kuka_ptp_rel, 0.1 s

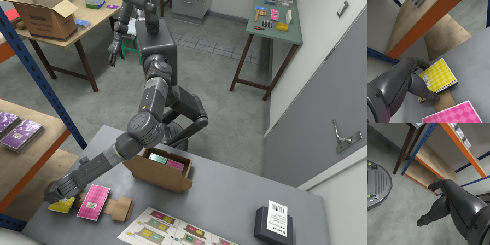R joints 11 121 -58 139 3 5 59, 228 -339 862, 5 -3 -100, 64 77 0, 95, tips 15 -8 124, 24 102 125, 7 102 125, -10 40 66, -21 39 60. L joints -63 106 36 69 143 -36 -61, 486 562 856, 3 5 -100, -91 42 -1, 83, tips 15 4 125, 24 -94 126, 6 -95 125, -10 -40 59, -21 -39 54. Torso joints 274. Base. Camera 139 907 1689, -22 -58 -79, -96 26 8

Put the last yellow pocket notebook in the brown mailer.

R: GRIP(94.9)
L: PTP_REL {A1 3.94, A2 -0.85, A3 -1.71, A4 2.15, A5 -3.43, A6 -0.67, A7 3.32}
L: GRIP(68.8)
